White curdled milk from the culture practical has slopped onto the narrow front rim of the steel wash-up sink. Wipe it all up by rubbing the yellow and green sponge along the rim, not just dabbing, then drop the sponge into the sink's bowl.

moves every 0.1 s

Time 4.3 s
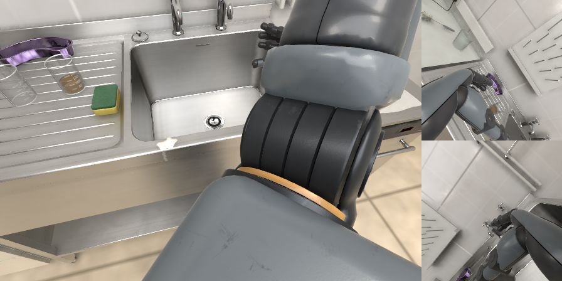C553 R527564362403499525525493597096t517487622i529606624m506607625r482607621e539490327 L368532286556513582581470450096t517513622i529394623m506393625r482393621e398580180

hold
hold
hold
L500500500
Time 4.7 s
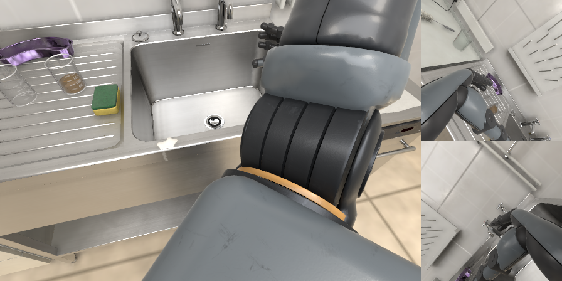C553 R527564362403499525525493597096t517487622i529606624m506607625r482607621e539490327 L368532286556513582581470450096t517513622i529394623m506393625r482393621e398580180

R500500500
hold
hold
hold
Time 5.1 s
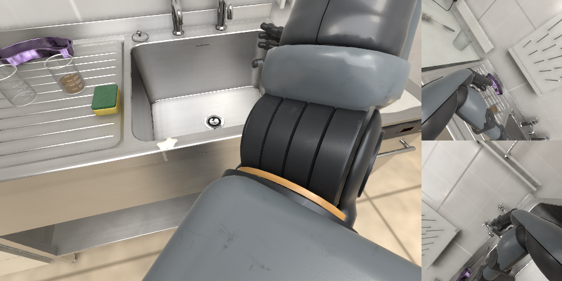C553 R527564362403499525525493597096t517487622i529606624m506607625r482607621e539490327 L368532286556513582581470449096t517513622i529394623m506393625r482393621e398580180

hold
hold
hold
hold
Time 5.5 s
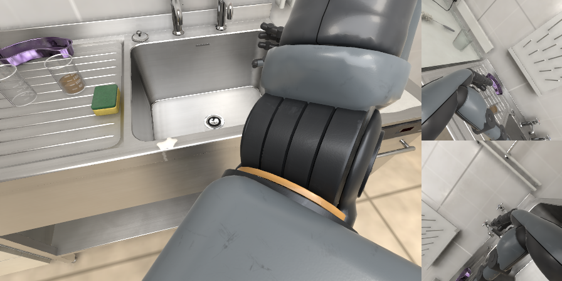C553 R527564362403499525525493597096t517487622i529606624m506607625r482607621e539490327 L368532286556513582581470449096t517513622i529394623m506393625r482393621e398580180

hold
hold
R500500500
hold
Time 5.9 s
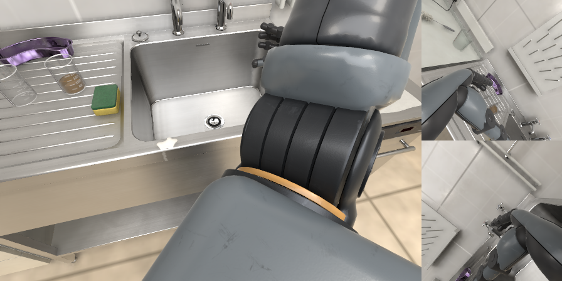C553 R527564362403499525525493597096t517487622i529606624m506607625r482607621e539490327 L368532286556513582581470449096t517513622i529394623m506393625r482393621e398580180

hold
hold
hold
hold
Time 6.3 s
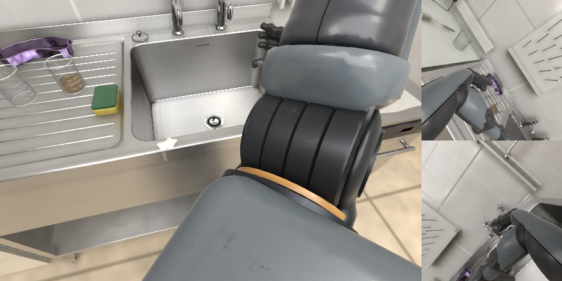C553 R527564362403499525525493597096t517487622i529606624m506607625r482607621e539490327 L368532286556513582581470450096t517513622i529394623m506393625r482393621e398580180

hold
hold
hold
hold
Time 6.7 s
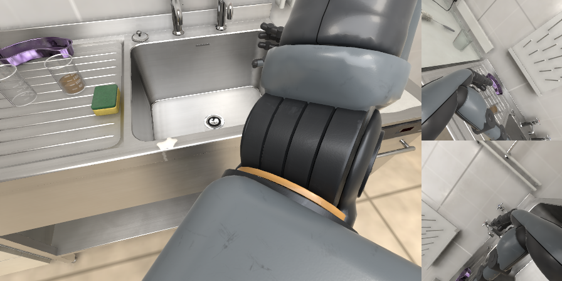C553 R527564362403499525525493597096t517487622i529606624m506607625r482607621e539490327 L368532286556513582581470450096t517513622i529394623m506393625r482393621e398580180

hold
hold
hold
hold
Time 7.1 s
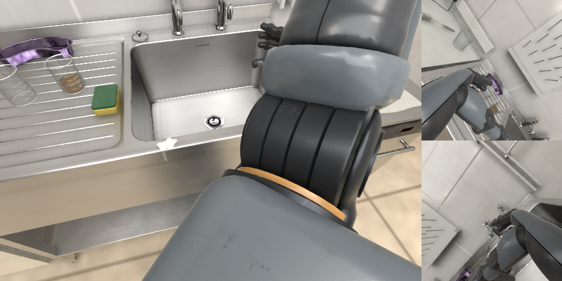C553 R527564362403499525525493597096t517487622i529606624m506607625r482607621e539490327 L368532286556513582581470450096t517513622i529394623m506393625r482393621e398580180

hold
hold
hold
hold
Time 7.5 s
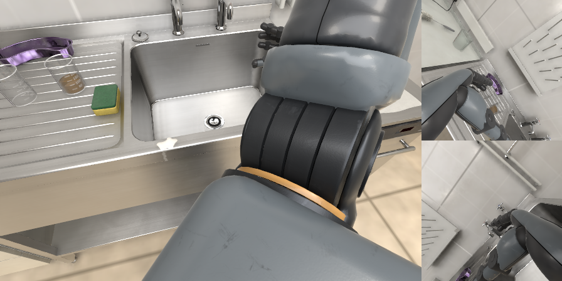C553 R527564362403499525525493597096t517487622i529606624m506607625r482607621e539490327 L368532286556513582581470450096t517513622i529394623m506393625r482393621e398580180

hold
hold
hold
hold
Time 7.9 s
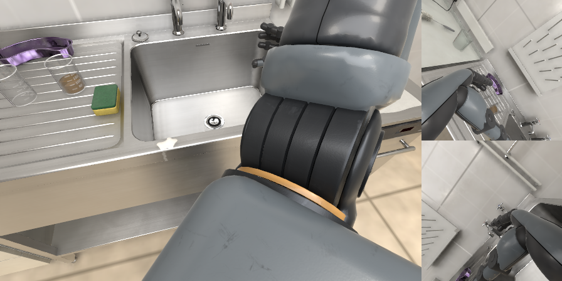C553 R527564362403499525525493597096t517487622i529606624m506607625r482607621e539490327 L368532286556513582581470450096t517513622i529394623m506393625r482393621e398580180

hold
hold
hold
hold
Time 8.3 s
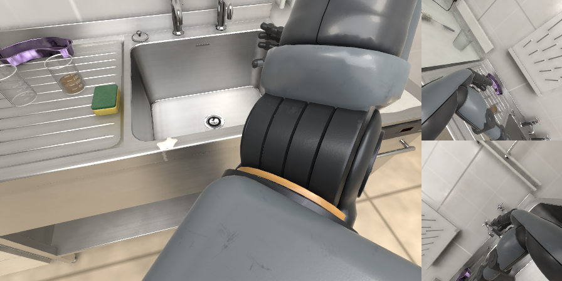C553 R527564362403499525525493597096t517487622i529606624m506607625r482607621e539490327 L368532286556513582581470450096t517513622i529394623m506393625r482393621e398580180

hold
hold
hold
hold
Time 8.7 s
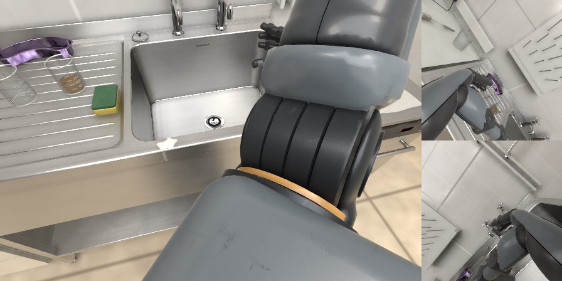C553 R527564362403499525525493597096t517487622i529606624m506607625r482607621e539490327 L368532286556513582581470450096t517513622i529394623m506393625r482393621e398580180

hold
hold
hold
hold
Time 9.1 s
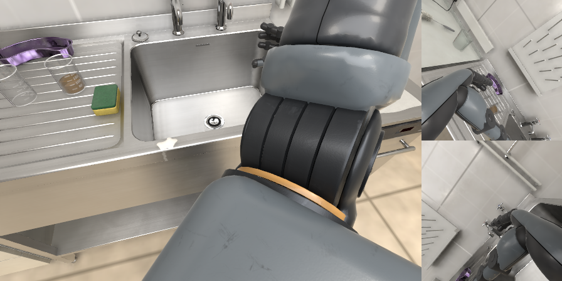C553 R527564362403499525525493597096t517487622i529606624m506607625r482607621e539490327 L368532286556513582581470450096t517513622i529394623m506393625r482393621e398580180

hold
hold
hold
hold
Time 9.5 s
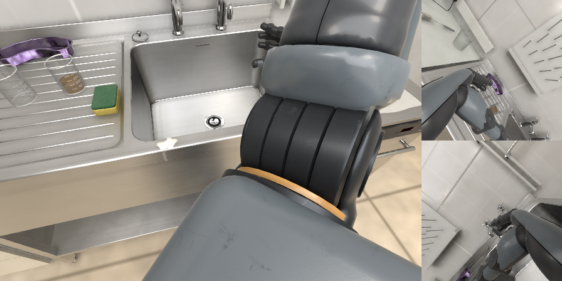C553 R527564362403499525525493597096t517487622i529606624m506607625r482607621e539490327 L368532286556513582581470450096t517513622i529394623m506393625r482393621e398580180

hold
hold
hold
hold
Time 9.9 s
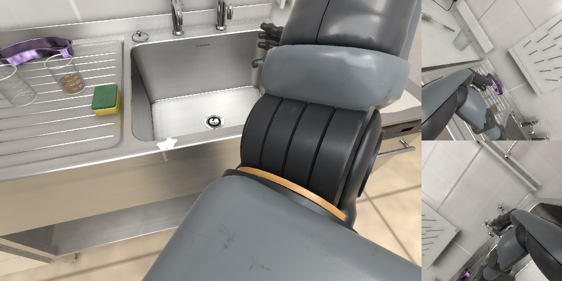C553 R527564362403499525525493597096t517487622i529606624m506607625r482607621e539490327 L368532286556513582581470450096t517513622i529394623m506393625r482393621e398580180

hold
hold
hold
hold
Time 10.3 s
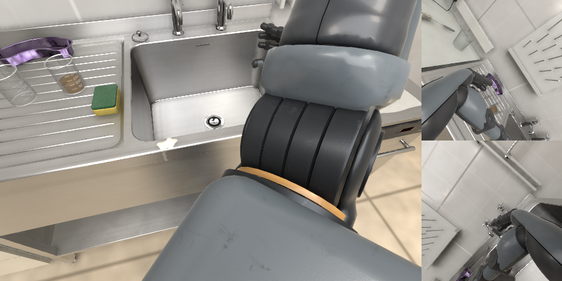C553 R527564362403499525525493597096t517487622i529606624m506607625r482607621e539490327 L368532286556513582581470450096t517513622i529394623m506393625r482393621e398580180

hold
hold
hold
hold
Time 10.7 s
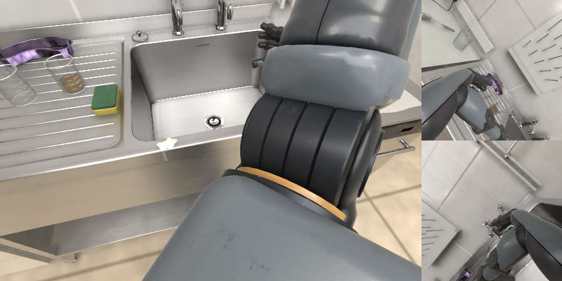C553 R527564362403499525525493597096t517487622i529606624m506607625r482607621e539490327 L368532286556513582581470450096t517513622i529394623m506393625r482393621e398580180

hold
hold
hold
hold
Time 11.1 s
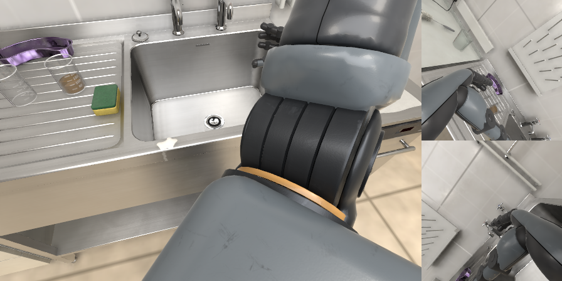C553 R527564362403499525525493597096t517487622i529606624m506607625r482607621e539490327 L368532286556513582581470450096t517513622i529394623m506393625r482393621e398580180

hold
hold
hold
hold
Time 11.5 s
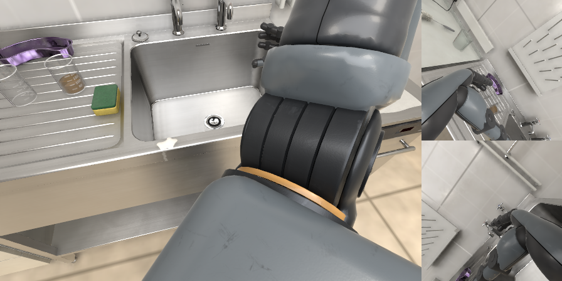C553 R527564362403499525525493597096t517487622i529606624m506607625r482607621e539490327 L368532286556513582581470450096t517513622i529394623m506393625r482393621e398580180

hold
hold
hold
hold
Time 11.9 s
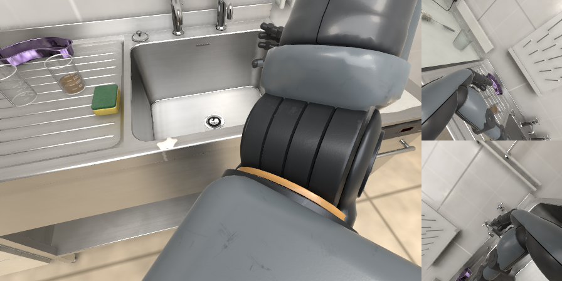C553 R527564362403499525525493597096t517487622i529606624m506607625r482607621e539490327 L368532286556513582581470450096t517513622i529394623m506393625r482393621e398580180

hold
hold
hold
hold
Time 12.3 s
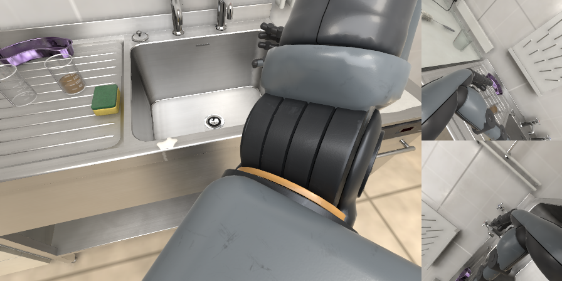C553 R527564362403499525525493597096t517487622i529606624m506607625r482607621e539490327 L368532286556513582581470450096t517513622i529394623m506393625r482393621e398580180

hold
hold
hold
hold
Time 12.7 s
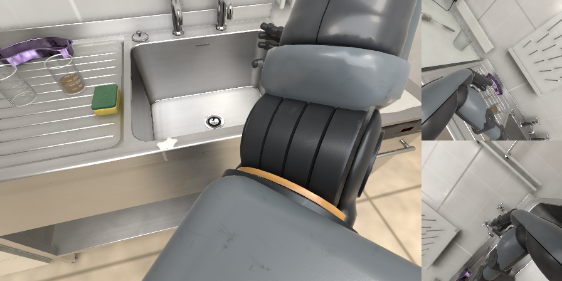C553 R527564362403499525525493597096t517487622i529606624m506607625r482607621e539490327 L368532286556513582581470450096t517513622i529394623m506393625r482393621e398580180

hold
hold
hold
hold
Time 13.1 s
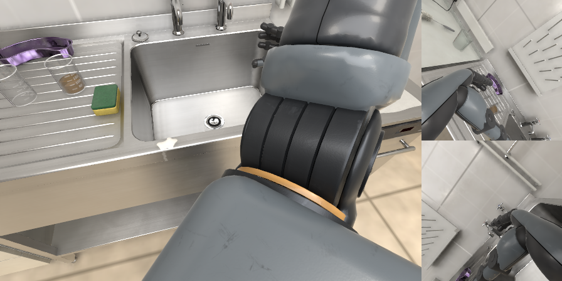C553 R527564362403499525525493597096t517487622i529606624m506607625r482607621e539490327 L368532286556513582581470450096t517513622i529394623m506393625r482393621e398580180

hold
hold
hold
hold
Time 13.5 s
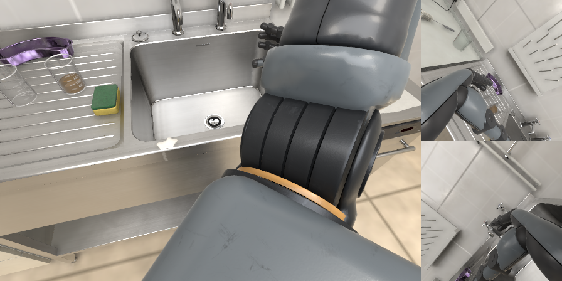C553 R527564362403499525525493597096t517487622i529606624m506607625r482607621e539490327 L368532286556513582581470450096t517513622i529394623m506393625r482393621e398580180

hold
hold
hold
hold
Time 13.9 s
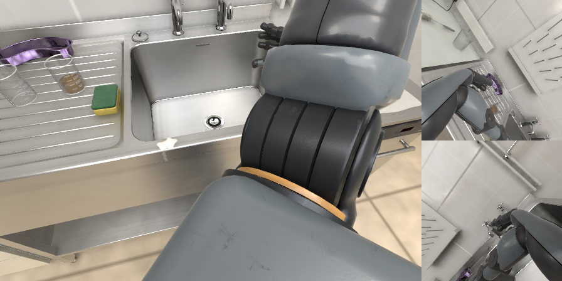C553 R527564362403499525525493597096t517487622i529606624m506607625r482607621e539490327 L368532286556513582581470450096t517513622i529394623m506393625r482393621e398580180

hold
hold
hold
hold
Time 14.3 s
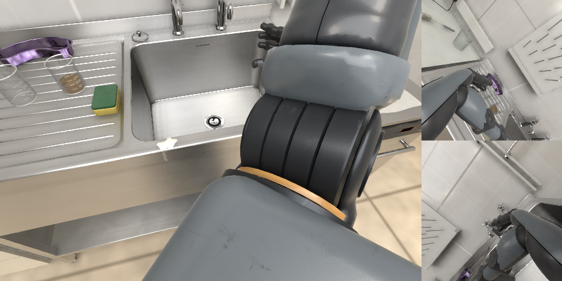C553 R527564362403499525525493597096t517487622i529606624m506607625r482607621e539490327 L368532286556513582581470450096t517513622i529394623m506393625r482393621e398580180

hold
hold
hold
hold
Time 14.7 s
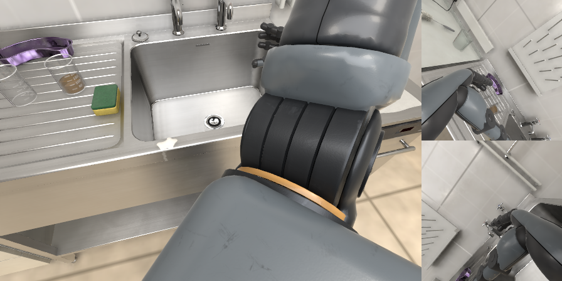C553 R527564362403499525525493597096t517487622i529606624m506607625r482607621e539490327 L368532286556513582581470450096t517513622i529394623m506393625r482393621e398580180

hold
hold
hold
hold
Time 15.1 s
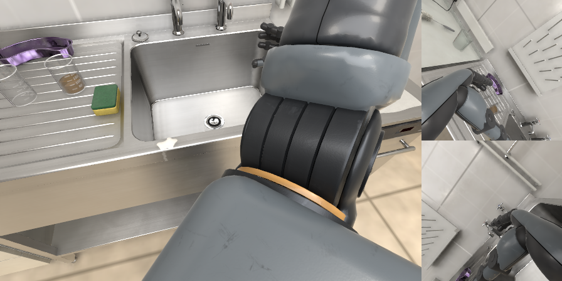C553 R527564362403499525525493597096t517487622i529606624m506607625r482607621e539490327 L368532286556513582581470450096t517513622i529394623m506393625r482393621e398580180

hold
hold
hold
hold
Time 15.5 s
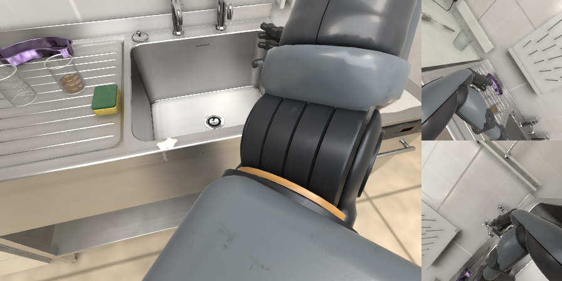C553 R527564362403499525525493597096t517487622i529606624m506607625r482607621e539490327 L368532286556513582581470450096t517513622i529394623m506393625r482393621e398580180

hold
hold
hold
hold
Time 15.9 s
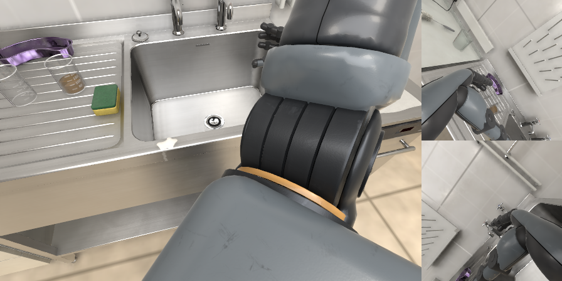C553 R527564362403499525525493597096t517487622i529606624m506607625r482607621e539490327 L368532286556513582581470450096t517513622i529394623m506393625r482393621e398580180

hold
hold
hold
hold
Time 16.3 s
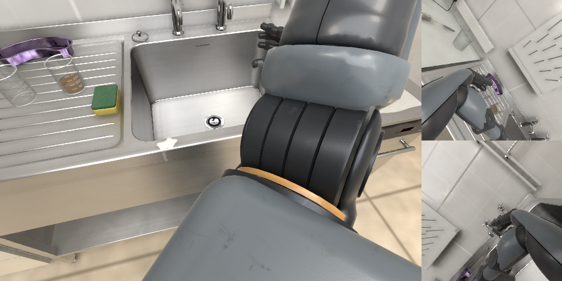C553 R527564362403499525525493597096t517487622i529606624m506607625r482607621e539490327 L368532286556513582581470450096t517513622i529394623m506393625r482393621e398580180

hold
hold
hold
hold
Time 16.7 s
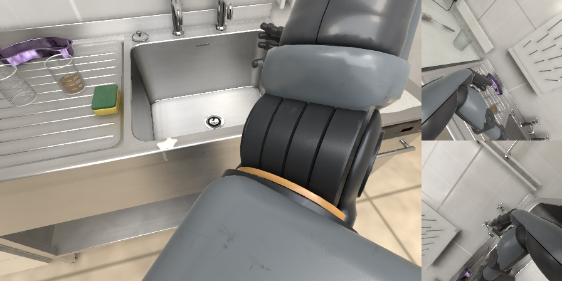C553 R527564362403499525525493597096t517487622i529606624m506607625r482607621e539490327 L368532286556513582581470450096t517513622i529394623m506393625r482393621e398580180

hold
hold
hold
hold
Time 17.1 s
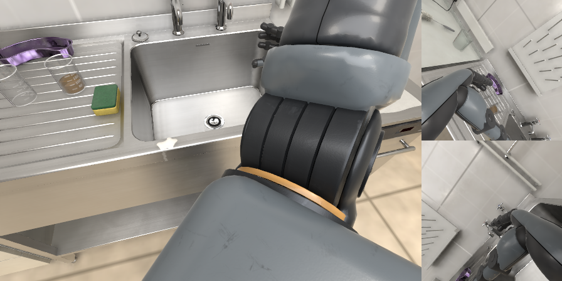C553 R527564362403499525525493597096t517487622i529606624m506607625r482607621e539490327 L368532286556513582581470450096t517513622i529394623m506393625r482393621e398580180

hold
hold
hold
hold
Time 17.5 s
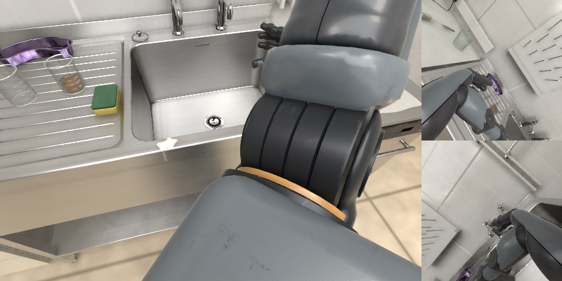C553 R527564362403499525525493597096t517487622i529606624m506607625r482607621e539490327 L368532286556513582581470450096t517513622i529394623m506393625r482393621e398580180

hold
hold
hold
hold
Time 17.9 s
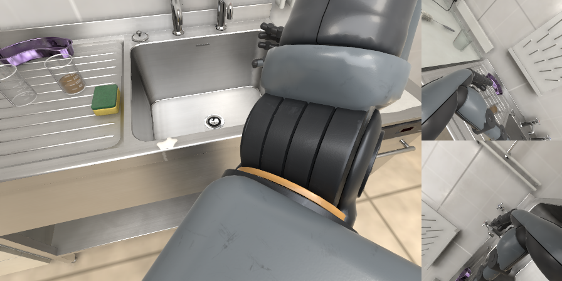C553 R527564362403499525525493597096t517487622i529606624m506607625r482607621e539490327 L368532286556513582581470450096t517513622i529394623m506393625r482393621e398580180

hold
hold
hold
hold
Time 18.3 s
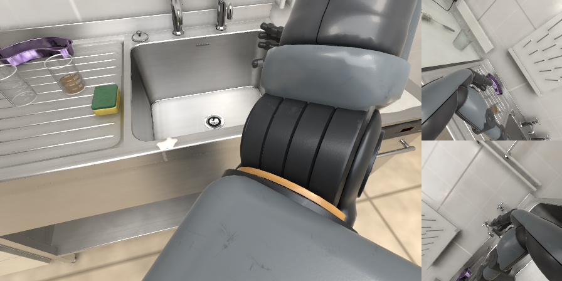C553 R527564362403499525525493597096t517487622i529606624m506607625r482607621e539490327 L368532286556513582581470450096t517513622i529394623m506393625r482393621e398580180

hold
L504503504499499502500t500498501i500502501m500502500r500502500
L510508509498498503500t500496501i500504501m500505500r500505500
L517514516497496506500m500505500
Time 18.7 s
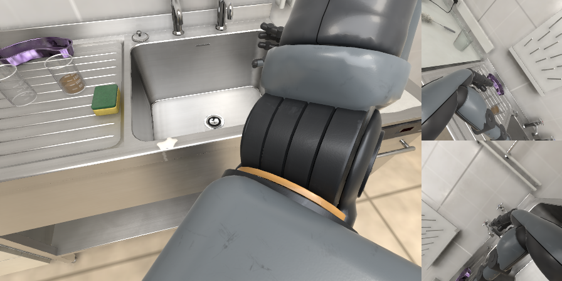C553 R527564362403499525525493597096t517487622i529606624m506607625r482607621e539490327 L371535289553517583583472452096t517510623i529397624m506396625r482397621e398580179

L524519523495495509500t500496501i500503501m500501500r500504500
L528523527494494511500t500498501m500502500
L530525529494493511500e499500505
L530525529494493511500i500501500e499500510
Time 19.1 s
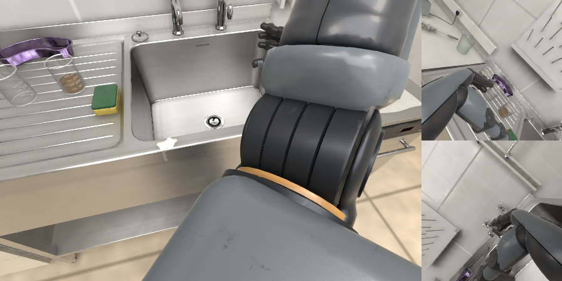C553 R529563365403499525525493597096t517487622i529606624m506607625r482607621e541489330 L385546305542532585591482462092t517507624i529399625m506399625r483399621e400580183

L531525529494493512500e498498514
L531525530494493512500e498497519
L531525530494493511500e499498524
L532526530493493511500e500498529
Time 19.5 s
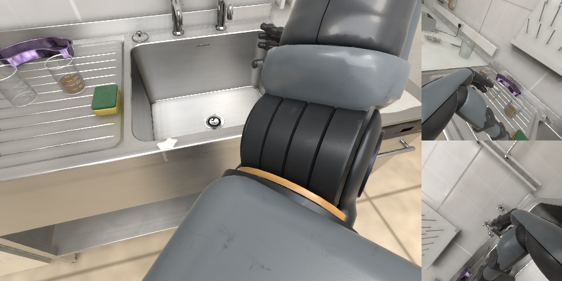C553 R527564362403499525525493597096t517487622i529606624m506607625r482607621e539490327 L396558314526546585596496473091t517507624i528400625m506399625r483399621e397580188

L531526530493493512500e502499533
L530525529494493512500e504499536
L532526530494493512500e506496539
L532526530493493511500e502481540
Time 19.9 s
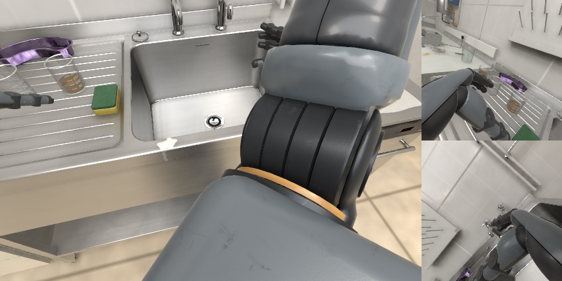C553 R529563365403499525525493597096t517487622i529606624m506607625r482607621e541489330 L411570331509558581598511482091t517507624i528400625m506399625r483399621e401578207

L533526531493494511500e496452543
L531526529494494511500e499440545
L526523525494494510500e510448546
L519517518495495508500e514463537
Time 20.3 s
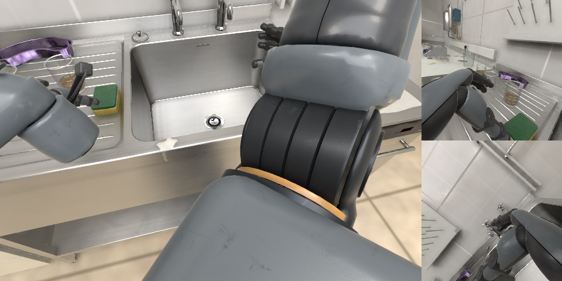C553 R527564362403499525525493597096t517487622i529606624m506607625r482607621e539490327 L420581339492565576596525489091t517507624i528400625m506399625r483399621e400558223

L512510511497497505500e512478524
R500499499 L505505504e506491510
Le501496502
hold
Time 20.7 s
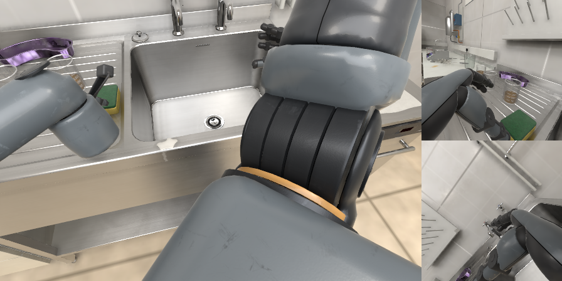C553 R527564362403499525525493597096t517487622i529606624m506607625r482607621e539490327 L422583342488565575596528491091t517507624i528400625m506399625r483399621e403552230

hold
hold
hold
hold
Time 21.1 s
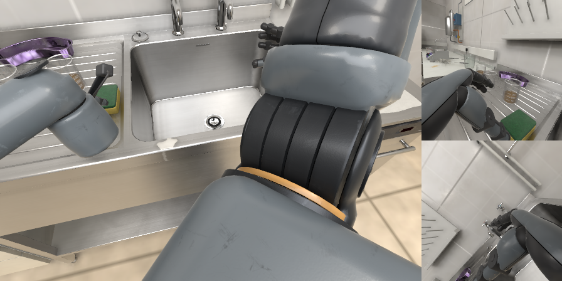C553 R527564362403499525525493597096t517487622i529606624m506607625r482607621e539490327 L422583341489566575596527491091t517507624i528400625m506399625r483399621e403551230

hold
hold
hold
hold
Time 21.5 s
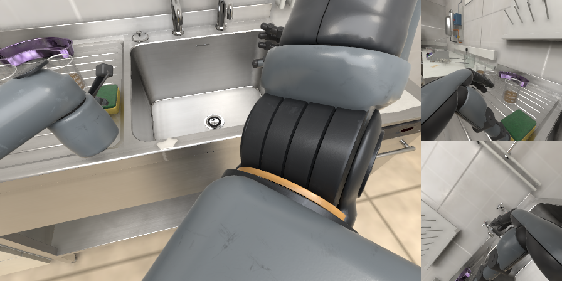C553 R527564362403499525525493597096t517487622i529606624m506607625r482607621e539490327 L422583341489566575596527491091t517507624i528400625m506399625r483399621e403551230

hold
hold
hold
hold
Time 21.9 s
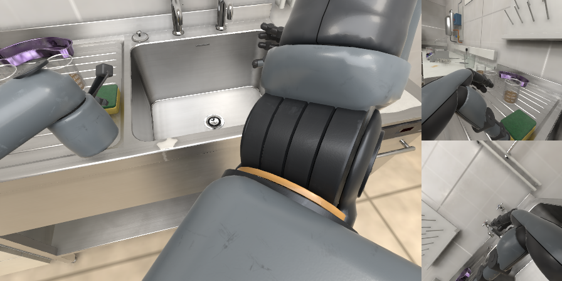C553 R527564362403499525525493597096t517487622i529606624m506607625r482607621e539490327 L422583341489566575596527491091t517507624i528400625m506399625r483399621e403551230

hold
hold
hold
hold
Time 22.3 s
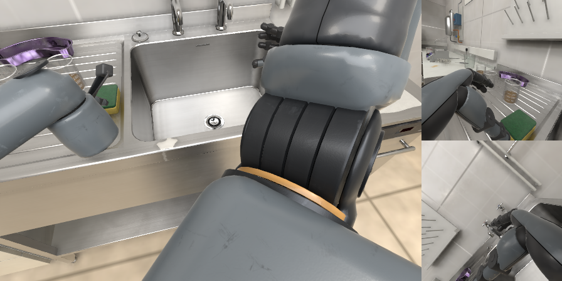C553 R527564362403499525525493597096t517487622i529606624m506607625r482607621e539490327 L422583341489566575596527491091t517507624i528400625m506399625r483399621e403551230

hold
hold
hold
hold
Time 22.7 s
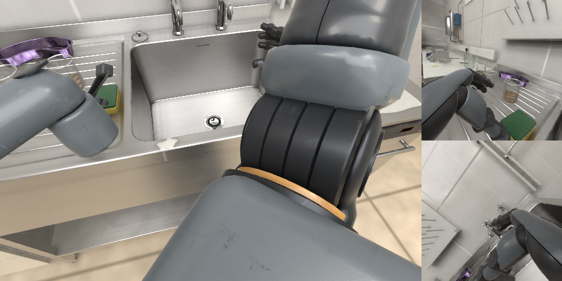C553 R527564362403499525525493597096t517487622i529606624m506607625r482607621e539490327 L422583341489566575596527491091t517507624i528400625m506399625r483399621e403551230

hold
hold
hold
hold
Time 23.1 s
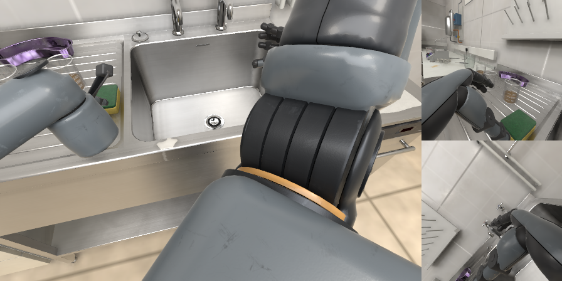C553 R527564362403499525525493597096t517487622i529606624m506607625r482607621e539490327 L422583341489566575596527491091t517507624i528400625m506399625r483399621e403551230

hold
hold
hold
hold
